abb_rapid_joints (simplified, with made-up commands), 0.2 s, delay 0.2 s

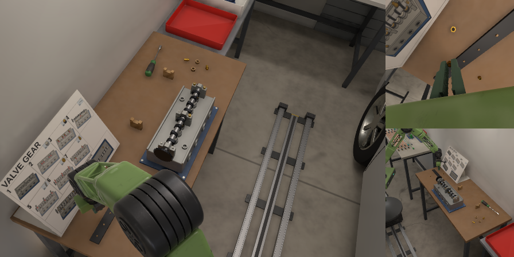R joints -10 34 109 0 37 4, 789 132 44, 0 0 -100, 10 -99 0, 9. Torso joints 548. Base. Camera 287 197 1205, 45 -38 -81, -53 -84 11
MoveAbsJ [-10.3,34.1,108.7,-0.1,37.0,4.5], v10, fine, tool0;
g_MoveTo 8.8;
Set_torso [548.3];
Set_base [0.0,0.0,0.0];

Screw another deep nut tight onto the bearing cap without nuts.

MoveAbsJ [-3.5,31.4,106.3,0.2,42.3,-31.6], v300, fine, tool0;
g_MoveTo 0.1;
Set_base [0.1,-0.1,0.0];
